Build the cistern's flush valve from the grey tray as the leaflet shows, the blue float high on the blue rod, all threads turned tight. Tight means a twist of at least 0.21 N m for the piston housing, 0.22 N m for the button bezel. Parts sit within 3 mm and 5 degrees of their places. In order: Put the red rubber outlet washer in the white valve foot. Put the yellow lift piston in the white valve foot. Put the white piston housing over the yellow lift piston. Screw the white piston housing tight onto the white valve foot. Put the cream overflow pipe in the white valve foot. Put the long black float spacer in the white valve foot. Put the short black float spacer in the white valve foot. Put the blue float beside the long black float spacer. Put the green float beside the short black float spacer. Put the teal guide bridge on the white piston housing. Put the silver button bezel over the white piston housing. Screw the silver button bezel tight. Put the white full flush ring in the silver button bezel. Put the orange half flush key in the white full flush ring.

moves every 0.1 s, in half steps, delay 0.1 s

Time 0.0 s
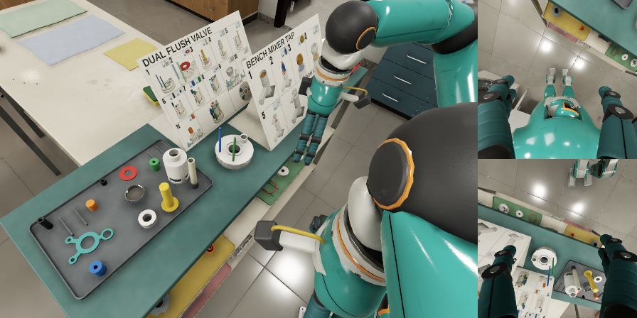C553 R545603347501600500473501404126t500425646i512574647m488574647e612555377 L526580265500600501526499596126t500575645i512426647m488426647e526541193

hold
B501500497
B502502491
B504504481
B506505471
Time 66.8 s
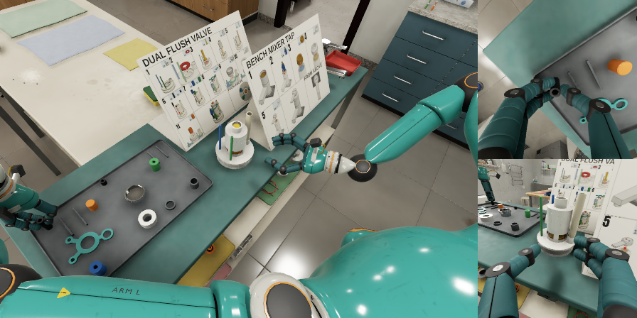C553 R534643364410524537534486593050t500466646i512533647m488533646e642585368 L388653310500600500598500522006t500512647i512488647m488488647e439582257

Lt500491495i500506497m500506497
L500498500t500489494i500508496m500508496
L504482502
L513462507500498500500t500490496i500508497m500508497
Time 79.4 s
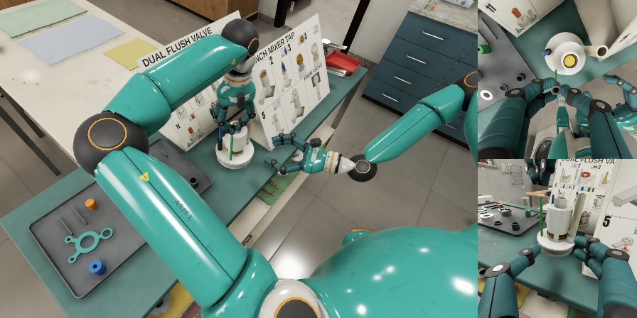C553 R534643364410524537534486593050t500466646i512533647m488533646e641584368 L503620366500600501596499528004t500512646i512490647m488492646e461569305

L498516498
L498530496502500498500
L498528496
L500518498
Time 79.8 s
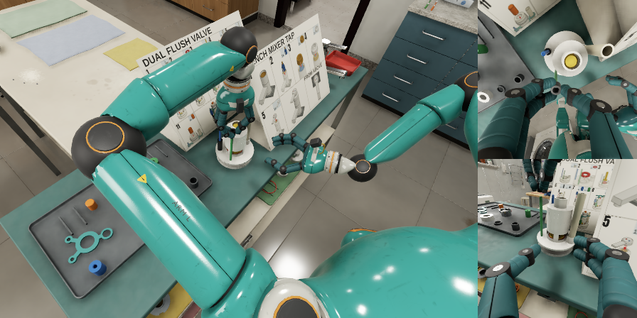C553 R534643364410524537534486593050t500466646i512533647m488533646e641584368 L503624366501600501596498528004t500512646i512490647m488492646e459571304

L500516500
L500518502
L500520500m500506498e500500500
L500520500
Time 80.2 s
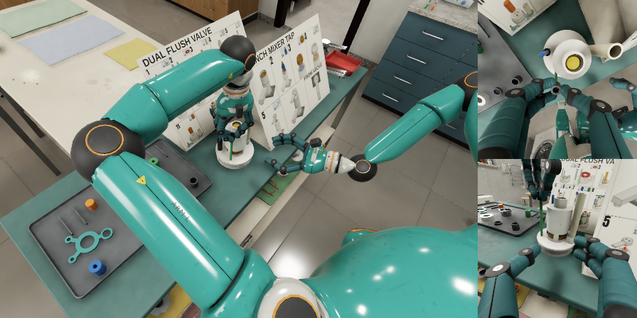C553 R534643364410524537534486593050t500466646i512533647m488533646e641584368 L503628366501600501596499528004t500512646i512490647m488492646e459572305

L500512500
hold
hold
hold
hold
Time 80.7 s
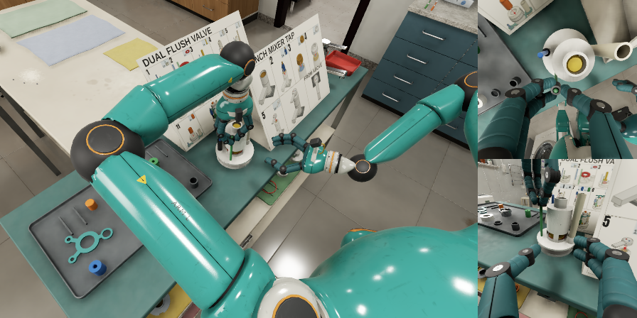C553 R534643364410524537534486593050t500466646i512533647m488533646e641584368 L503630366501600502596498528004t500512646i512490647m488492646e459572304

Lt500492497i500508497m500504498
Lt500497499i500503499m500502499
Lt500501500i500499500m500499500
Lt500502500i500498500m500498500
Lt500503500i500497500m500497500
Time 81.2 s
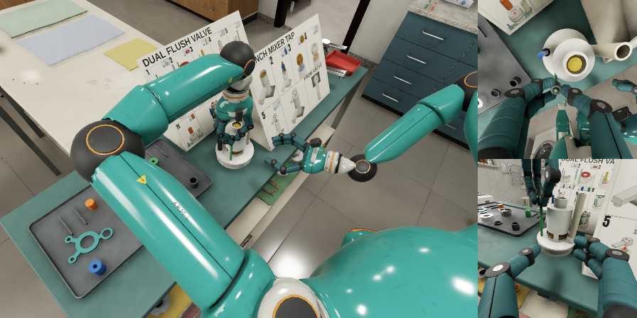C553 R534643364410524537534486593050t500466646i512533647m488533646e641584368 L503630366501600502596498528007t500514646i512488647m488491647e459572304

Lt500504500i500496500m500496500
Lt500506500i500494500m500491500
Lt500504500i500496500m500493500
hold
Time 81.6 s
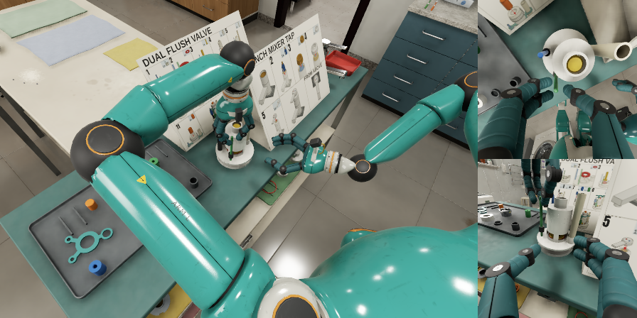C553 R534643364410524537534486593050t500466646i512533647m488533646e641584368 L503630366501600502596498528019t500519646i512483647m488484646e459572304

hold
L500496500
L500480500
L496460496
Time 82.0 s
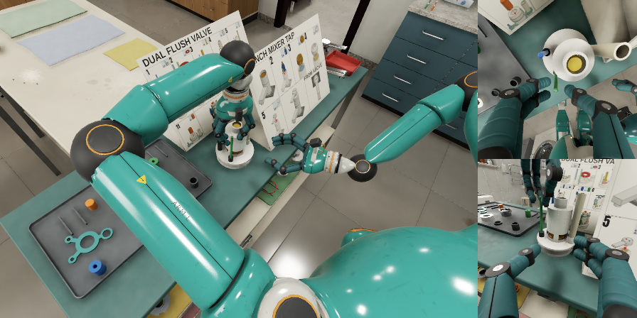C553 R534643364410524537534486593050t500466646i512533647m488533646e641584368 L503628366501600502596498528020t500520646i512482647m488482647e459571304

L484454482500498500500
L465458464
L444474442498496500500
L425490424498494500500
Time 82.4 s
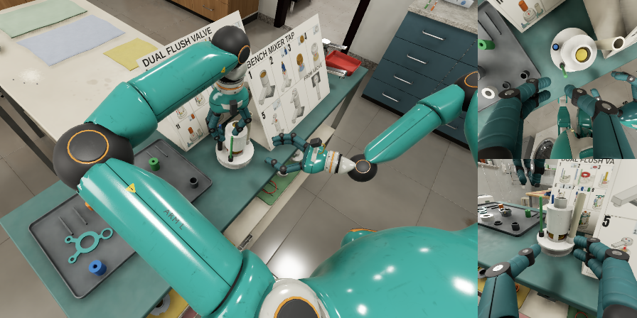C553 R535643364410524537534486593050t500466646i512533647m488533646e641584368 L496620358501600501595499530020t500520646i512482647m488482647e454569296

L416502415500492500500
L414510413500490500500
L414518413498490500500e463508390
L416524413498490500500
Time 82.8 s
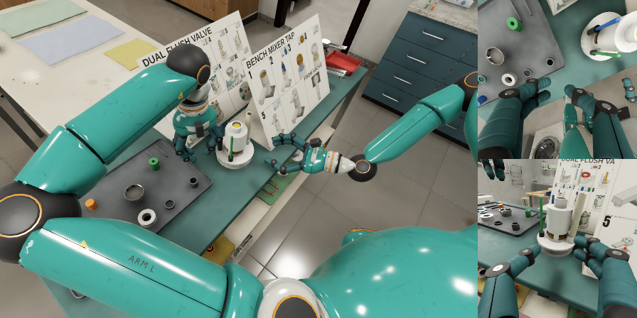C553 R534643364410524537534486593050t500466646i512533647m488533646e641584368 L478622339501600502593499536020t500520646i512482647m488482647e444571273

L418526415498490500500
L416528415498490502500
L416530415498490502500
L418532415498490500500
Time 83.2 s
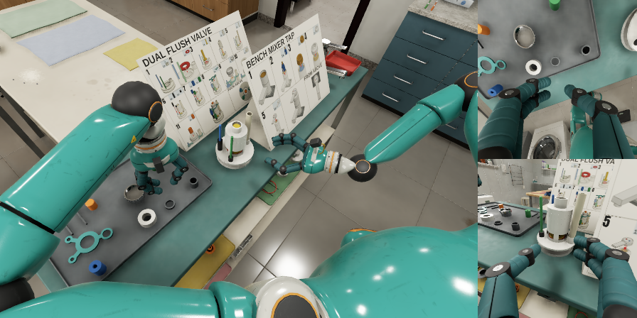C553 R534643364410524537534486593050t500466646i512533647m488533646e641584368 L460627321500600501590499543020t500520646i512482647m488482647e441574248

L418536417498490500500
L418538417500490500500
L420540419500492500500e523514414
L422542420500492500500e526512426
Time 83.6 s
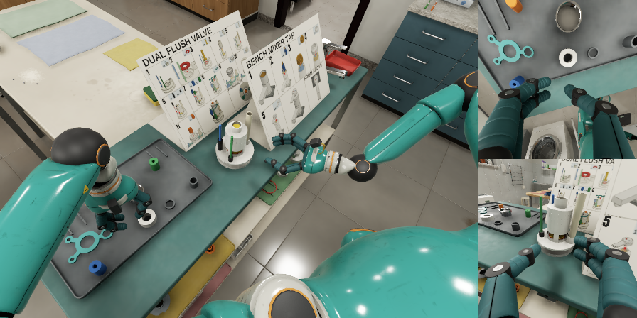C553 R534643364410524537534486593050t500466646i512533647m488533646e641584368 L443635302501600501587499549020t500520646i512482647m488482647e445577227

L427544426500492502500e524510438
L434544435498494502500
L454536455
L473530473500498500500
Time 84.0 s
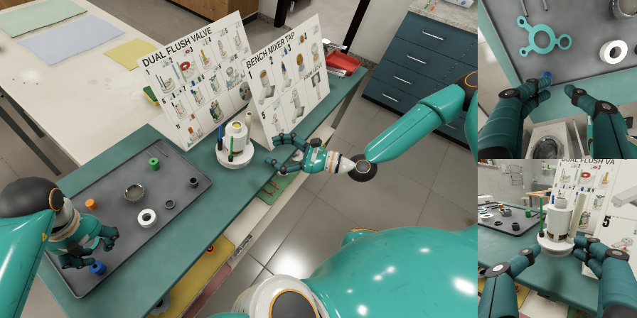C553 R534643364410524537534486593050t500466646i512533647m488533646e641584368 L429644288500600500585500553020t500520646i512482647m488482647e450578217

L489516489
L496506496
hold
hold
L498512498t500503500i500496500m500496500
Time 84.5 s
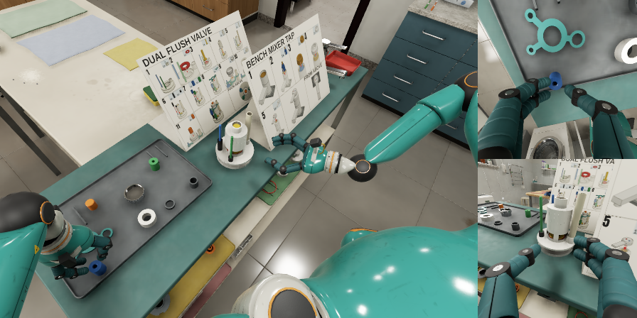C553 R534643364410524537534486593050t500466646i512533647m488533646e641584368 L428647286500600500585500553020t500520646i512482647m488482647e451578216

L499524494t500509500i500490500m500490500
L498532496
L500532498
L500526500500500502500
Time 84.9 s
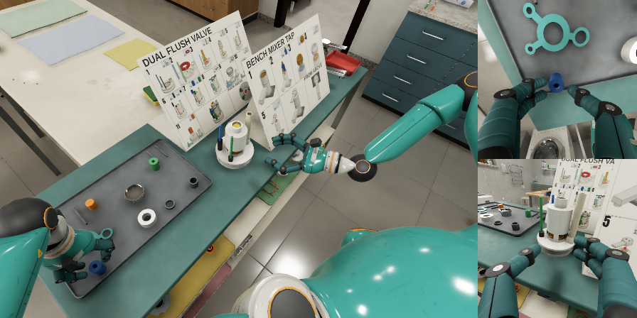C553 R534643364410524537534486593050t500466646i512533647m488533646e641584368 L427652286500600500585500553036t500527646i512474647m488474647e450578217

L500518500
L500510500
hold
hold
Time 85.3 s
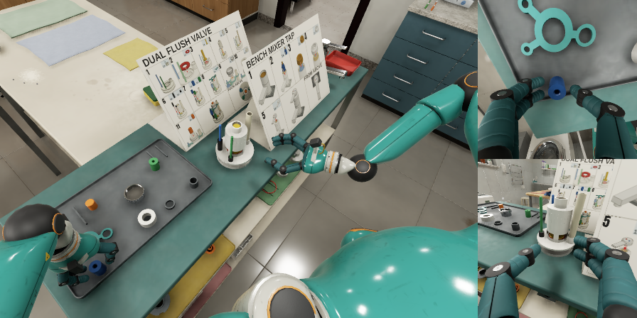C553 R534643364410524537534486593050t500466646i512533647m488533646e641584368 L427655285500600500585500553039t500529646i512472647m488472647e450577217

hold
Lt500494500i500506500m500505500
hold
Lt500494500i500506500m500505500
Lt500494500i500506500m500505500
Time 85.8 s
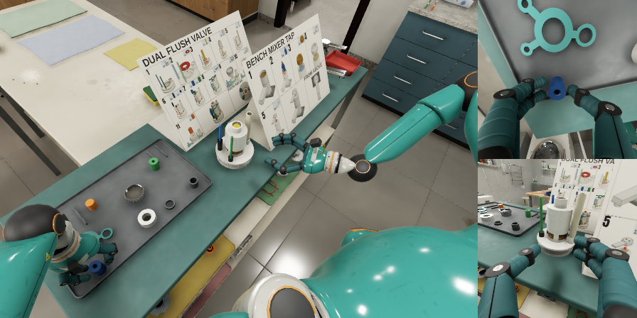C553 R534643364410524537534486593050t500466646i512533647m488533646e641584368 L427655285500600500585500553029t500523646i512478647m488476647e450577217

Lt500494500i500506500m500505500
Lt500494499i500506499m500505500
Lt500494499i500507499m500505500
Lt500499499i500501499m500505500
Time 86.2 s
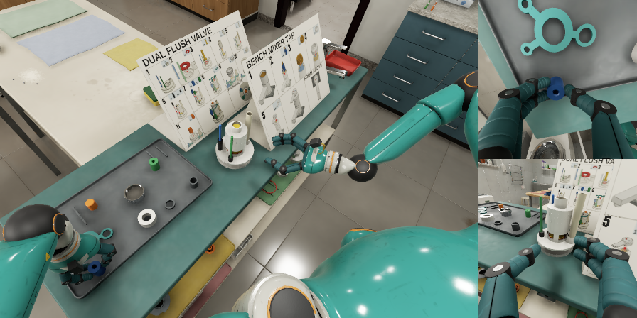C553 R534643364410524537534486593050t500466646i512533647m488533646e641584368 L427655285500600500585500553019t500518646i512482647m488481647e450577217

Lt500496499i500503499m500502499
Lt500492497i500506498m500504498
Lt500488495i500508497m500506497
Lt500491497i500507498m500505498
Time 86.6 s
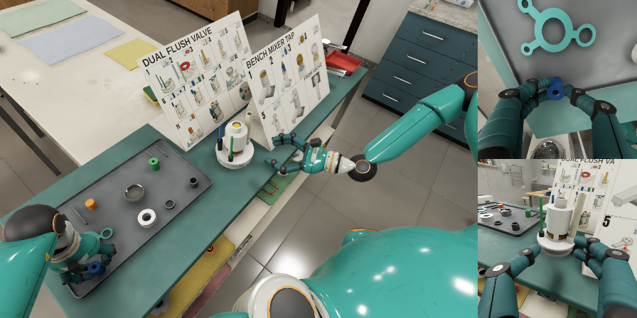C553 R534643364410524537534486593050t500466646i512533647m488533646e641584368 L427655285500600500585500553018t500517645i512482647m488482646e450577217

L502490502
L504474504500498500500e500506496
L514458518500496500500m500506498e498506502
L530448539500492500500e490502519
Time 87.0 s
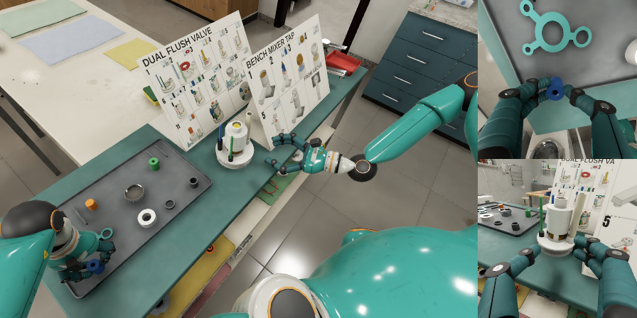C553 R534643364410524537534486593050t500466646i512533647m488533646e641584368 L429650287499600500584500555017t500517645i512482647m488482646e450578217

L546444563500488500500
L558444578498484500500
L566448587498480500500
L567452591500478500500
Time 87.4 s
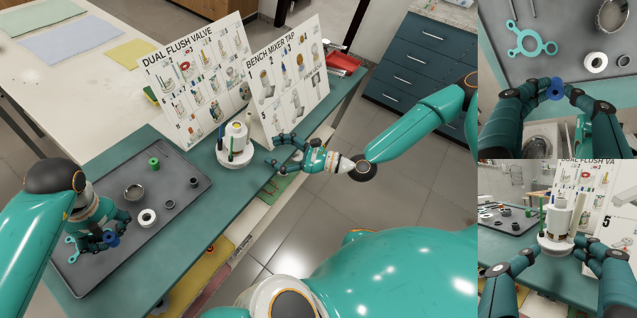C553 R534643364410524537534486593050t500466646i512533647m488533646e641584368 L440638303499600500577501564017t500517645i512482647m488482646e445577229

L569456593500476498500
L569460593500474500500
L571462594500472500500
L571462594500472500500
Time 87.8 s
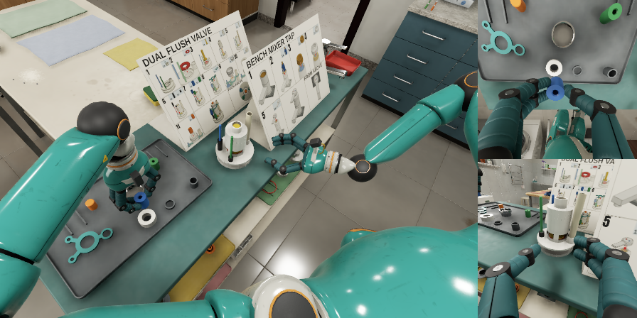C553 R534643364410524537534486593050t500466646i512533647m488533646e641584368 L455629324500600500563500577017t500517645i512482647m488482646e441575251

L571464594500472500500e509482611
L571466594500474500500e519480610
L571466596500474500500e529478609
L571470596500474500500
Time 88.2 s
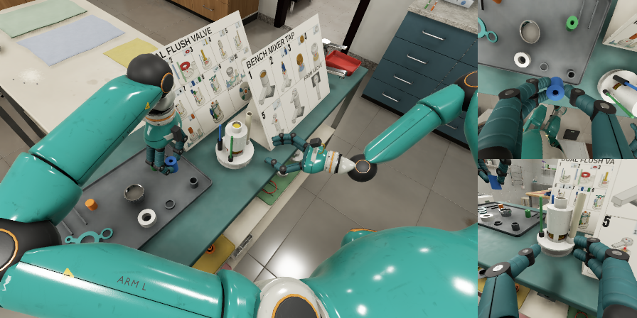C553 R534643364410524537534486593050t500466646i512533647m488533646e641584368 L470622344500600499547501588017t500517645i512482647m488482646e444571275

L571470596502476500500
L573474596502478500500
L571478594502480500500t500491497i500509497m500507498
L566484587502484500500t500490496i500510497m500508498
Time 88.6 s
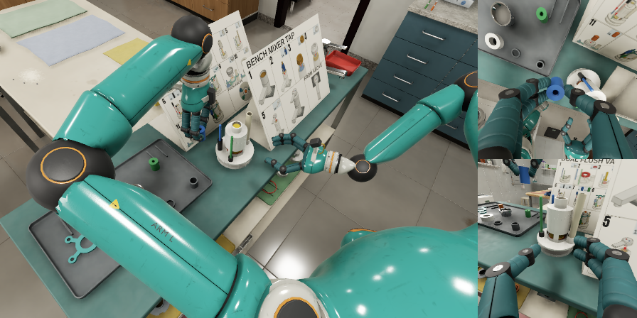C553 R534643364410524537534486593050t500466646i512533647m488533646e641584368 L485616365500600499531500595017t500517645i512482647m488482646e456568298

L551492570502488500500t500489496
L535502548
L517508526502496500500
L507506509m500508497
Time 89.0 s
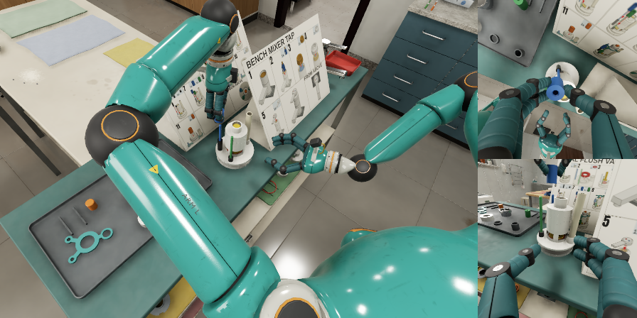C553 R534643364410524537534486593050t500466646i512533647m488533646e641584368 L493616377500600500525500597017t500517645i512483647m488482647e464568309

hold
L500500500
hold
L500508500500500502500
L500522500499500506500e505498507
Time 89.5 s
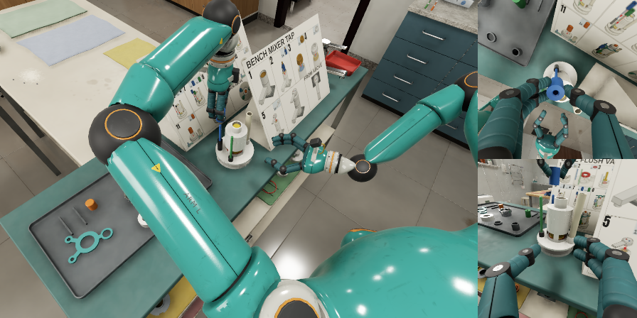C553 R534643364410524537534486593050t500466646i512533647m488533646e641584368 L494616377500600500525500597017t500517645i512483647m488482646e464568309

L500528500499500508500
L500524500
L500522500
L500518500
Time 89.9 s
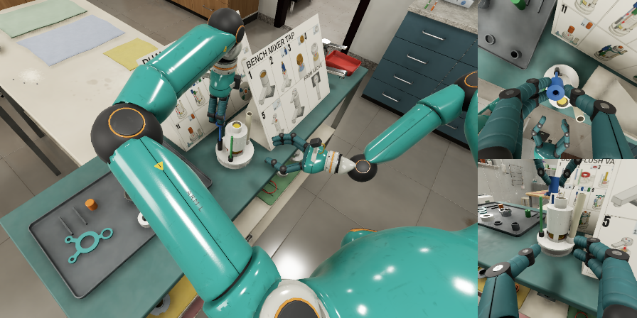C553 R535643364410524537534486593050t500466646i512533647m488533646e641584368 L494622377496600500525501597017t500517645i512483647m488482646e465569310

L500526500
L500540500
L500552500
L500554500
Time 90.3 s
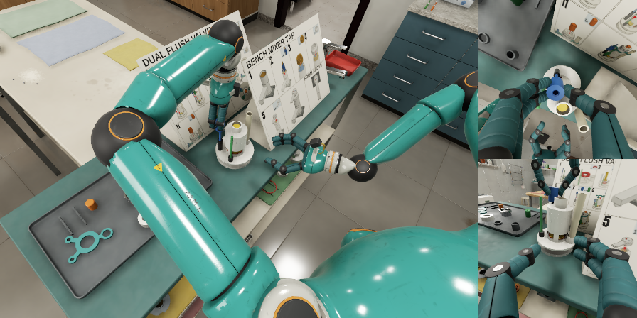C553 R534643364410524537534486593050t500466646i512533647m488533646e641584368 L494629377496600500525501597017t500517645i512483647m488482646e463573310

L500548500
L500534500
L500520500
L500508500
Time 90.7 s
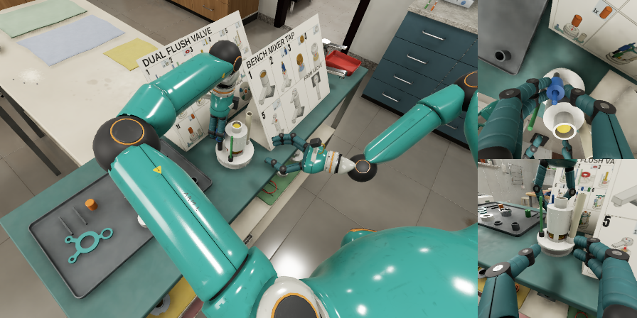C553 R534643364410524537534486593050t500466646i512533647m488533646e641584368 L494638377496600500525501597017t500517645i512483647m488482646e463576311

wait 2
Lt500494498i500505498m500504499
Lt500501500i500501500m500501500
Lt500502500i500498500m500499500
Lt500503500i500497500m500497500
Lt500503500i500496500m500496500
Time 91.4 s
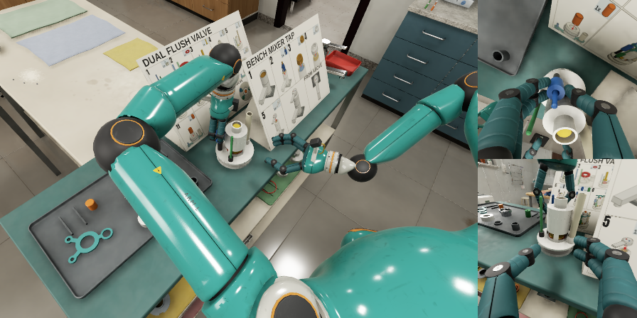C553 R534643364410524537534486593050t500466646i512533647m488533646e641584368 L494638377496600500525501597020t500519646i512481647m488481646e462576311

Lt500505500i500495500m500495500
Li500497500m500497500
Lm500499500
hold
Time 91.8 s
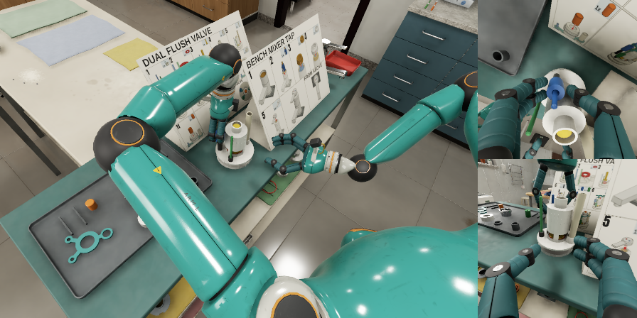C553 R534643364410524537534486593050t500466646i512533647m488533646e641584368 L494638377496600500525501597030t500524646i512477647m488477646e462576311

hold
L500488500
L500468500
L498446500498502500500
L494430497498506500500
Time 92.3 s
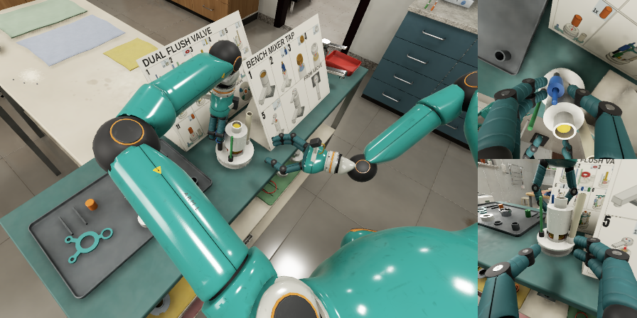C553 R534643364410524537534486593050t500466646i512533647m488533646e641584368 L493634377496600500525501597030t500524646i512477647m488477646e463574310

L481434494500512500500
L457454486500518498500e485480474
L432482477498526498500e470490461
L410506471498536498500e457508451
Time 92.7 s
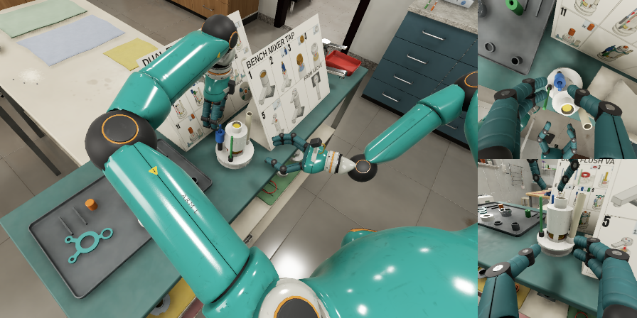C553 R535643364410524537534486593050t500466646i512533647m488533646e641584368 L487622375497600500535501594030t500524646i512477647m488477646e460570305

L403526468500544498500
L401544466498548498500
L403548468500550498500
L405556468500548498500
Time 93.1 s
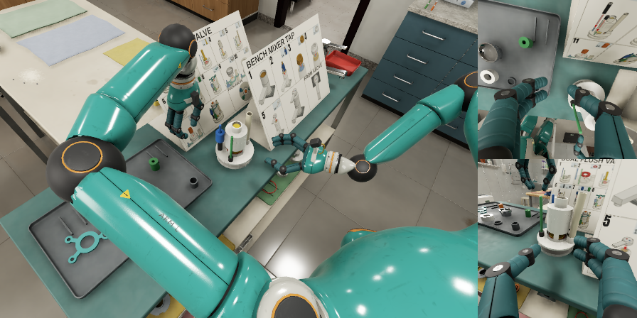C553 R534643364410524537534486593050t500466646i512533647m488533646e641584368 L466628367499600500564501577030t500524646i512477647m488477646e450575294

L412560471500544498500
L422562474500538498500
L440556480500528500500
L463544488500516500500
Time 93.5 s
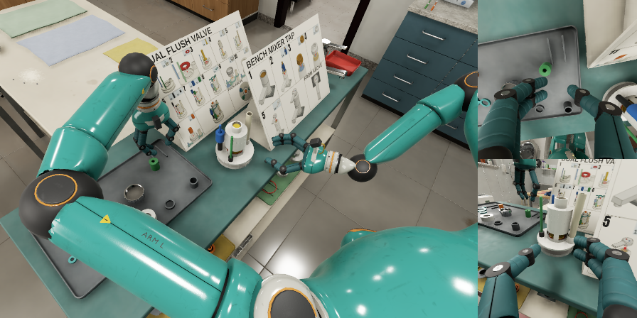C553 R534643364410524537534486593050t500466646i512533647m488533646e641584368 L449641361500600500584500555030t500524646i512477647m488477646e445581286

L482528494500508500500
hold
hold
hold
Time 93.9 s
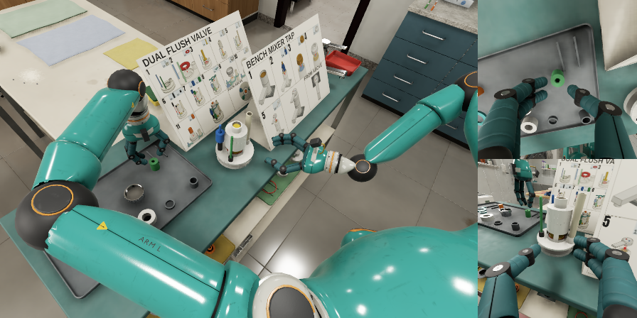C553 R534643364410524537534486593050t500466646i512533647m488533646e641584368 L445646359500600500587500550030t500524646i512477647m488477646e444582285

hold
L500522504t500504500i500496500m500496500e502500504
L499542506t500505500i500495500m500495500
L500544504
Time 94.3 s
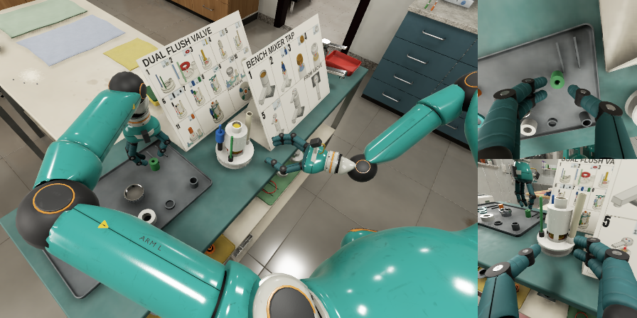C553 R534643364410524537534486593050t500466646i512533647m488533646e641584368 L445650360500600500587500550036t500527646i512474647m488474647e445583286

L500536502
L500520500
hold
hold
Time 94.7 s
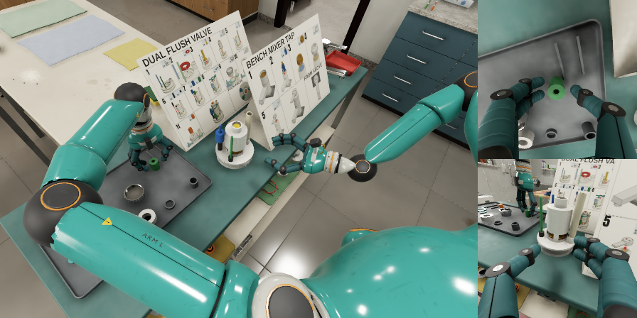C553 R534643364410524537534486593050t500466646i512533647m488533646e641584368 L445655360500600500587500550040t500529646i512472647m488472647e445585287

hold
Lt500494500i500506500m500505500
hold
Lt500494500i500506500m500505500
Lt500494500i500506500m500505500
Lt500494500i500506500m500505500
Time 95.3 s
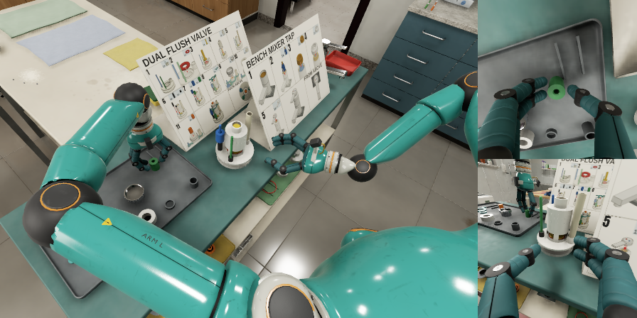C553 R534643364410524537534486593050t500466646i512533647m488533646e641584368 L445655360500600500587500550028t500523646i512478647m488477647e445585287

Lt500494500i500506500m500505500
Lt500494500i500507499m500505500
Lt500500499i500501499m500505500
Lt500496498i500504498m500502499
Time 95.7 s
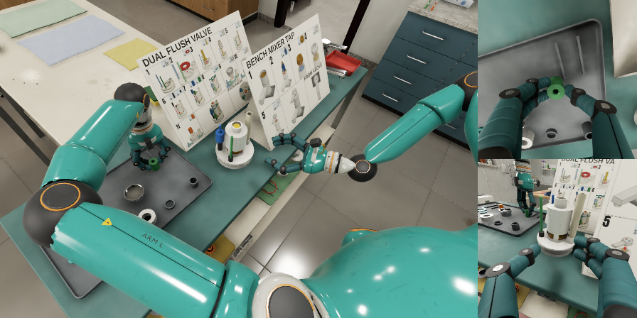C553 R534643364410524537534486593050t500466646i512533647m488533646e641584368 L445655360500600500587500550019t500518646i512483648m488481647e445585287

Lt500492496i500507497m500504498
Lt500488496i500509498m500505498
Lt500491497i500507498
L500488500
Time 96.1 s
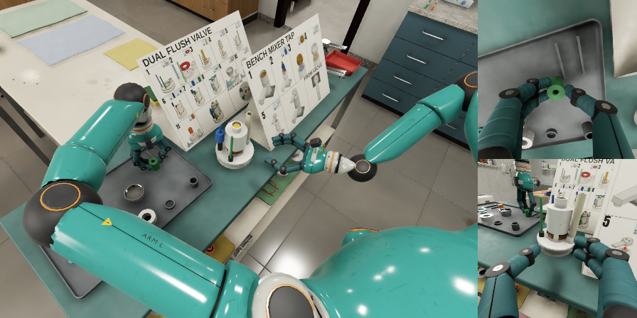C553 R534643364410524537534486593050t500466646i512533647m488533646e641584368 L445655360500600500587500550017t500517645i512483647m488482646e445585287

L502468500500502500500i500508497
L518444502502506500500m500506498
L546424505500510500500t500491497
L572418505500516500500
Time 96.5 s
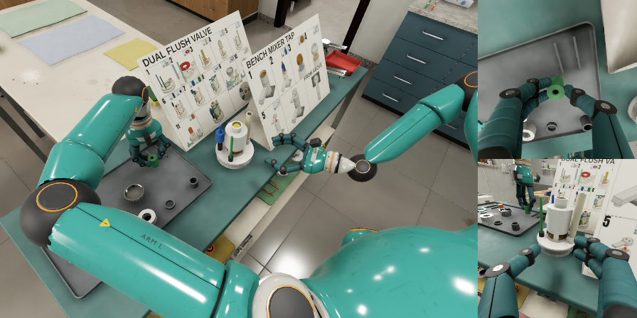C553 R534643364410524537534486593050t500466646i512533647m488533646e641584368 L448647360500600500588500547017t500517645i512483647m488482646e445581287

L592420507500522500500
L602424508498526500500t500490497m500507498e522468524
L608430509498528500500i500509497e528468537
L614436508500528500500e532468539
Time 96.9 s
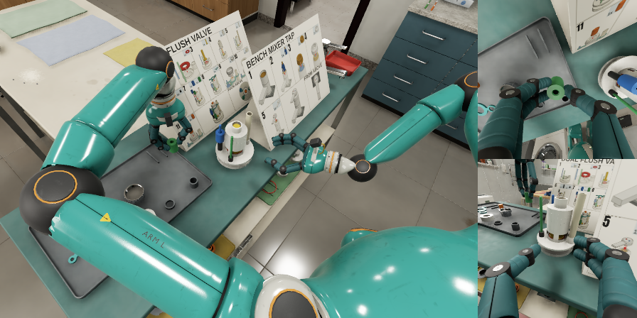C553 R534643364410524537534486593050t500466646i512533647m488533646e641584368 L467630363500600500595500532017t500517645i512483647m488482646e449575292

L616440508500528500500t500490496
L612448509500524500500
L606460509498520500500t500489496m500508497
L586476507498514500500
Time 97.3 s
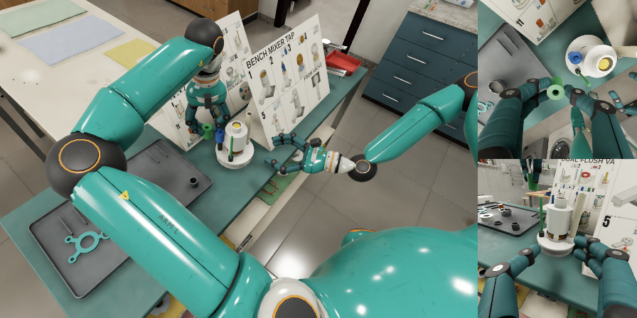C553 R534643364410524537534485593050t500466646i512533647m488533646e641584368 L492618365500600500599500513017t500517645i512483647m488482646e458569302

L558494504500508498500
L530504503500504498500
L510504501
hold
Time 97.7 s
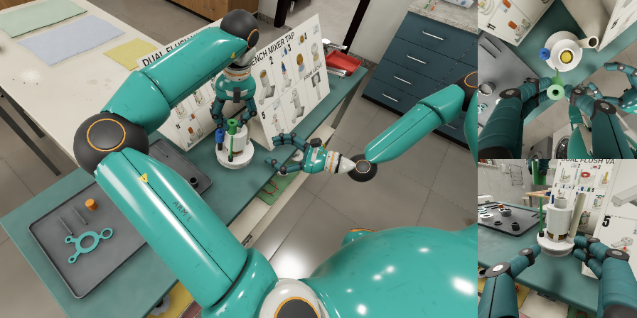C553 R534643364410524537534486593050t500466646i512533647m488533646e641584368 L503616366500600500600500508017t500517645i512483647m488482646e461569306

hold
L502516502
L502530502502500502500
L502530502
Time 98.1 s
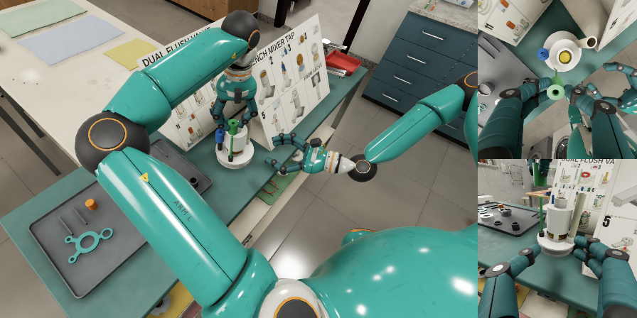C553 R534643364410524537534486593050t500466646i512533647m488533646e641584368 L503618366500600500600500508017t500517645i512483647m488482646e461570306

L500520500
L500516500e498500498
L500520500
L500536500
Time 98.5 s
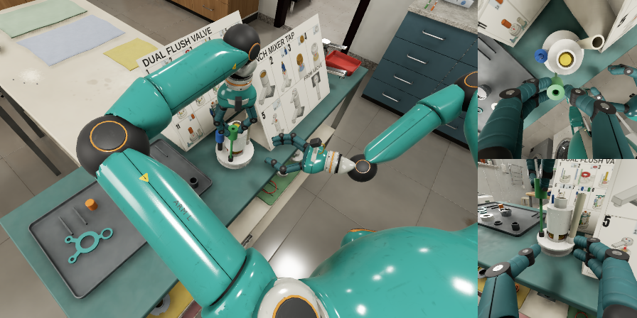C553 R534643364410524537534486593050t500466646i512533647m488533646e641584368 L503623366499600501600501508017t500517645i512483647m488482646e460571306

L500548500
L500556500
L500558500
L500558500
